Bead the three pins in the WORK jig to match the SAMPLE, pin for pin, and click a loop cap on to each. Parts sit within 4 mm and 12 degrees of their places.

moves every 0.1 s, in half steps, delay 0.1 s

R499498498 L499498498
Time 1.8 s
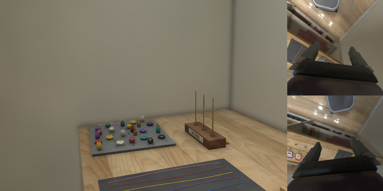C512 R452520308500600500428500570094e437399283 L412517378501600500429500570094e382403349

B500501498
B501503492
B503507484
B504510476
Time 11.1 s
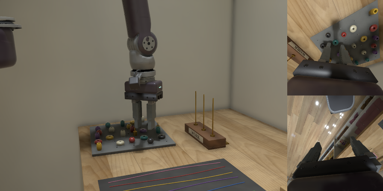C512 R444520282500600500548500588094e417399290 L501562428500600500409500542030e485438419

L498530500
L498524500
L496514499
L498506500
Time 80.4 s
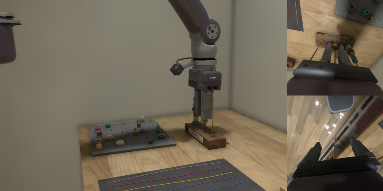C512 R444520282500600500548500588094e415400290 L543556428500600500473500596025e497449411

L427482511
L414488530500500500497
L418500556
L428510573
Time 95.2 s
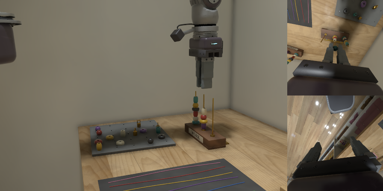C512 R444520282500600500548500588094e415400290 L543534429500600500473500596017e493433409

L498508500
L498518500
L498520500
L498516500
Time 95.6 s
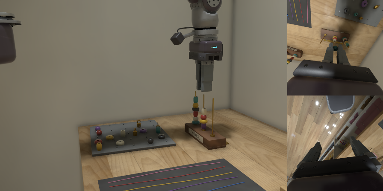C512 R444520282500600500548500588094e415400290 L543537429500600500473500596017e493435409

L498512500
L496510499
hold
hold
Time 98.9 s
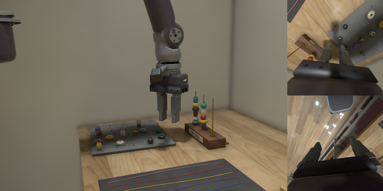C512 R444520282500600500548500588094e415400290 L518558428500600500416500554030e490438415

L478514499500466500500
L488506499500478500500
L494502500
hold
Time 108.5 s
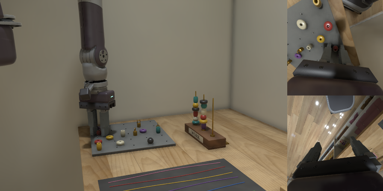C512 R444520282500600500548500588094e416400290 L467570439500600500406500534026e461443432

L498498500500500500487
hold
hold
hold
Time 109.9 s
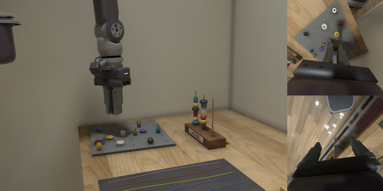C512 R444520282500600500548500588094e416400290 L482551435500600501415500553017e468427424

L598464469498530500500
L598462469498530500500
L598462471500530498500
L598462469500530498500
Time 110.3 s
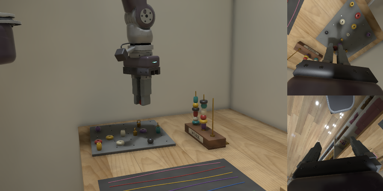C512 R444520282500600500548500588094e416400290 L503544429499600500428499570017e476424415

L598462469498530500500
L598464471498528500500
L600466471499528498500
L598470471499530498500
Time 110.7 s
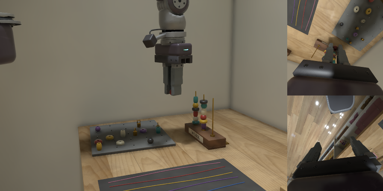C512 R445520282500600500548500588094e416400290 L524536423499600500444499583017e483424408

L592480471500530498500
L581490475500528498500
L561500480500528498500
L538506489499528498500
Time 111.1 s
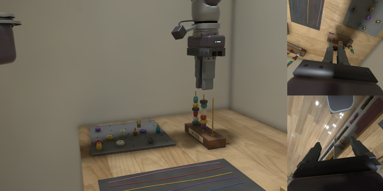C512 R445520282500600500548500588094e415400290 L543533417499600500463500593017e491430403

L518504494499518498500
L505502497
hold
hold
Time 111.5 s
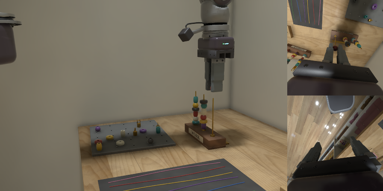C512 R444520282500600500548500588094e415400290 L547534416500600500473500596017e494434402

hold
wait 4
L496496501
hold
hold
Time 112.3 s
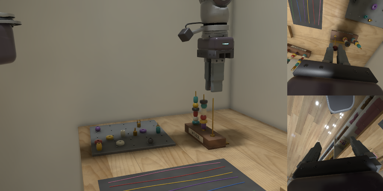C512 R444520282500600500548500588094e415400290 L547534416500600500473500596017e494434402

hold
L496506499
L496516499
L498520500
L498516500
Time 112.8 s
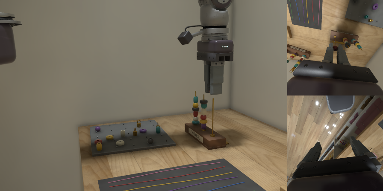C512 R444520282500600500548500588094e415400290 L547537416500600500473500596017e494435402

L496512499
L496510499
hold
L498500500
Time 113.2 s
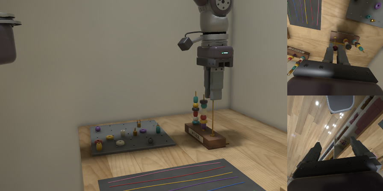C512 R444520282500600500548500588094e415400290 L546540416500600500473500596017e495438403

hold
hold
L496516499
L496536499
L498552500
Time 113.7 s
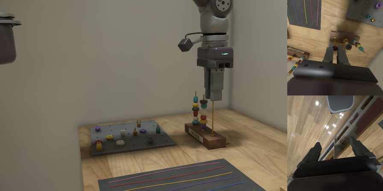C512 R444520282500600500548500588094e415400290 L546541416500600500473500596017e495439403

L498560500
L498558500
L496548499
L496534499
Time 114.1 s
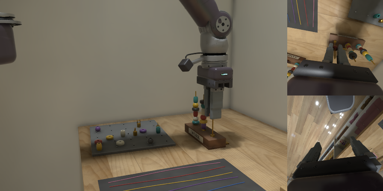C512 R445520282500600500548500588094e415400290 L547554417500600500473500596017e498448404

L498520500500500500510
L496510499500500500508
hold
hold
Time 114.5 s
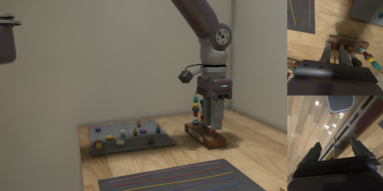C512 R444520282500600500548500588094e415400290 L546559416500600500473500596027e498453404

L498496500
hold
hold
L477490494500500500505
L451484490
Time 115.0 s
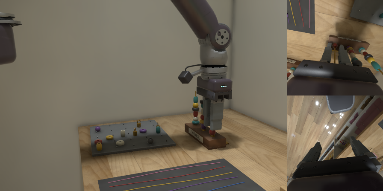C512 R445520282500600500548500588094e415400290 L546559416500600500473500596025e498453404

L424480489
L405484493
L395492498500492500500
L391502506500484500500
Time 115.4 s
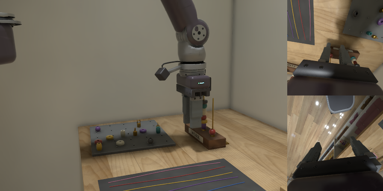C512 R444520282500600500548500588094e415400290 L530556415501600500473500596030e494442404

L392506510500482502500
L392508512500482502500
L392508512501482502500
L394508511501480502500
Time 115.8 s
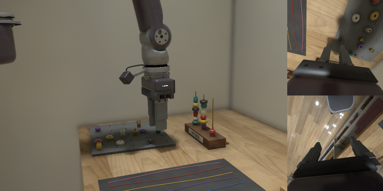C512 R445520282499600500548500588094e416400290 L507558417501600500460501592030e486435408

L403510509500480500500
Re502500500 L414514507500480500500e465506524
L435514506500482502500
L456512503500484502500
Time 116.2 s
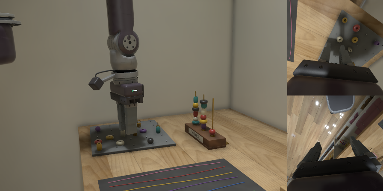C512 R444520282500600500548500588094e416400290 L488561419500600500447500585030e479434413

L477508502500490500500
L490504500
L496500499500498500500
hold
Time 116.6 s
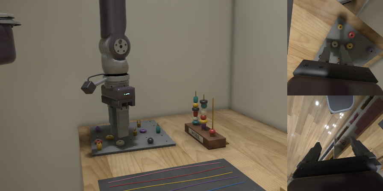C512 R444520282500600500548500588094e416400290 L484563419500600500442500582030e477436415

hold
L499516498e511516505
L497534497e520534509
L497534497e518534511
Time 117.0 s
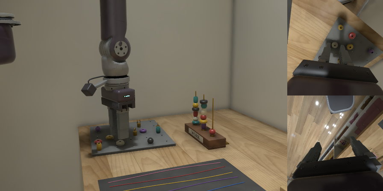C512 R444520282500600500548500588094e416400290 L484565419500600500442500581030e478437416

L498522500
L498510500
hold
hold
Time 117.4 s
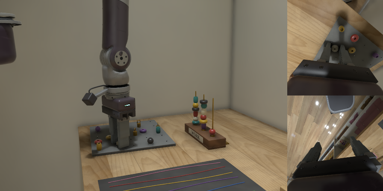C512 R445520282500600500548500588094e416400290 L484570419500600500442500581030e480443417

L498498500500500500470
hold
hold
hold
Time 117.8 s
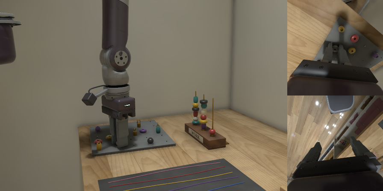C512 R444520282500600500548500588094e416400290 L484570419500600500442500581020e480443417

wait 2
L500480500
L504462499500502500500
Re498500500 L515442498500506500500e504444493
L528430497500510500500
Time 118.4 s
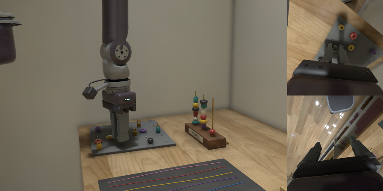C512 R444520282500600500548500588094e416400290 L485565419500600500443500582020e480439416

L548428498500510500500
L567434496500512500500
L580442495500512500500
L586448495500512500500
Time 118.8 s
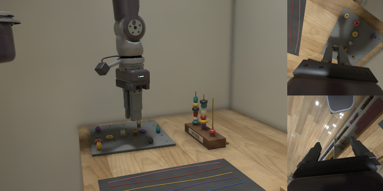C512 R444520282500600500548500588094e416400290 L496550418500600500450500586020e480427412

L588452495500512500500
L588452495498512500500
L586452495498512500500
L586452495500512498500
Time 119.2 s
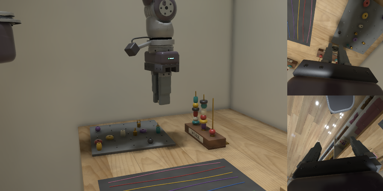C512 R445520282500600500548500588094e416400290 L515540418500600500457500590020e483422406

L588456495500512498500
L590462496500512498500
L583476496500512500500
L575490496500512498500
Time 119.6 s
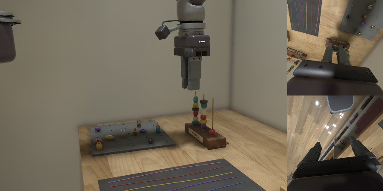C512 R444520282500600500548500588094e416400290 L535532417500600500465500594020e488424403

L556500498499512498500
L535506499499510498500
L517504498500506498500
L504502499
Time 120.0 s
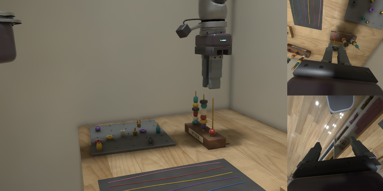C512 R445520282500600500548500588094e416400290 L546533416500600499473500596020e493431403

hold
hold
hold
L498512500
L498524500
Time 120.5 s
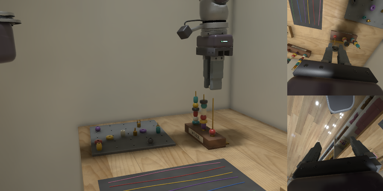C512 R444520282500600500548500588094e416400290 L546533416500600500473500596020e494432402

L498528500
L496524499
L496518499
L496510499
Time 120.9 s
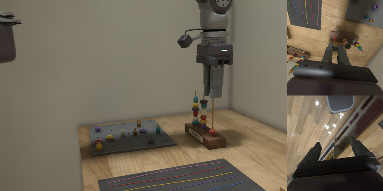C512 R445520282500600500548500588094e416400290 L546539416500600500473500596020e495436403

L498504500
hold
hold
hold
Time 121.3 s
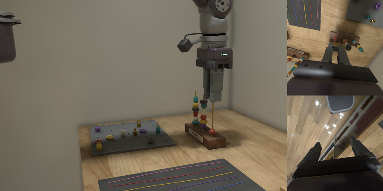C512 R444520282500600500548500588094e416400290 L546540416500600500473500596020e496437403

L496514499
L496534499
L498552500
L498560500
